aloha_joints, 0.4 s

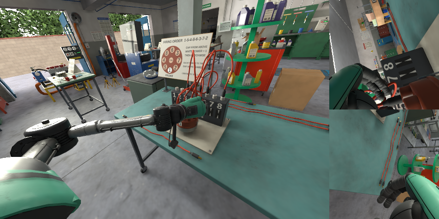R joints 119 76 -61 110 87 -103 -30, 458 -381 1148, 22 -57 -80, 67 68 -30, 24, tips 15 27 125, 24 66 125, 7 66 125, -10 41 66, -21 39 59. L joints 75 65 -70 127 10 -43 -1, 606 162 954, 88 30 -36, -35 93 -10, 19, tips 14 -30 124, 22 -64 125, 5 -63 125, -10 -41 59, -22 -41 53. Torso joints 172. Base. Head 30 22. Camera 179 46 1235, 70 46 -54, 49 -87 -11
[1.306, 1.127, -1.223, 2.208, 0.175, -0.750, -0.010, 0.20, 0.014, -0.030, 0.124, 0.022, -0.064, 0.125, 0.005, -0.063, 0.125, -0.010, -0.041, 0.059, -0.022, -0.041, 0.053, 2.082, 1.324, -1.069, 1.917, 1.524, -1.797, -0.517, 0.25, 0.015, 0.027, 0.125, 0.024, 0.066, 0.125, 0.007, 0.066, 0.125, -0.010, 0.041, 0.066, -0.021, 0.039, 0.059, 0.172, 0.000, 0.000, 0.000, 0.522, 0.384]

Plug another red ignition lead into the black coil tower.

[1.390, 0.953, -1.165, 2.261, 0.366, -1.099, 0.188, 0.24, 0.015, -0.027, 0.124, 0.024, -0.066, 0.126, 0.006, -0.066, 0.126, -0.010, -0.039, 0.064, -0.021, -0.039, 0.058, 2.084, 1.321, -1.069, 1.914, 1.523, -1.799, -0.517, 0.25, 0.015, 0.027, 0.125, 0.024, 0.066, 0.125, 0.007, 0.066, 0.125, -0.010, 0.041, 0.065, -0.021, 0.039, 0.059, 0.171, 0.000, 0.000, 0.000, 0.520, 0.384]
